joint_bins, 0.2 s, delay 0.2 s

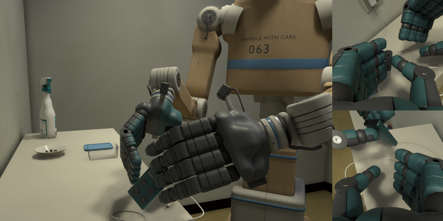R joints 14 6 105 13 -71 68, 636 -203 91, 70 17 -69, 40 -89 19, 31, tips 0 -30 180, 43 26 183, 14 26 183, -14 26 183, -43 26 183. L joints 48 -2 43 69 -58 -13, 712 -120 122, 31 -87 -38, -91 -16 -39, 8, tips 0 21 180, 43 -13 184, 14 -13 184, -14 -13 184, -43 -13 184. Torso joints 547. Camera 1162 86 302, -90 -42 -14, -42 91 0

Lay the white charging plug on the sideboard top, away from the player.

140 124 119 121 105 148 39 128 127 129 128 128 129 128 128 129 128 128 129 128 128 129 123 128 132 127 134 101 0 128 128 128 128 128 128 128 128 128 128 128 128 128 128 128 128
